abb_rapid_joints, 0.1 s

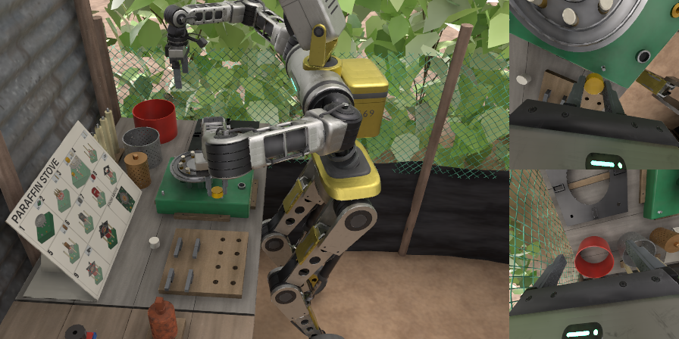R joints 106 69 -97 100 -83 97 -138, 423 -363 236, 0 0 -100, 19 98 0, 110. L joints 98 29 -114 120 -94 70 3, 337 83 92, 0 0 -100, -100 -5 0, 32. Torso joints 396. Base. Camera 363 1114 947, -10 -79 -60, -99 13 0
T_ROB_R: MoveAbsJ [106.5,69.5,-97.0,100.4,-82.7,97.1,-138.0], vmax, fine, tool0;
T_ROB_R: g_MoveTo 110.0;
T_ROB_L: MoveAbsJ [98.0,29.1,-113.7,120.0,-93.9,69.7,2.9], vmax, fine, tool0;
T_ROB_L: g_MoveTo 32.4;
Set_torso [395.7];
Set_base [0.0,0.0,0.0];

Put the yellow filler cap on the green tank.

T_ROB_L: MoveAbsJ [97.5,24.9,-112.2,122.8,-94.7,70.6,19.5], vmax, fine, tool0;
T_ROB_L: g_MoveTo 26.3;
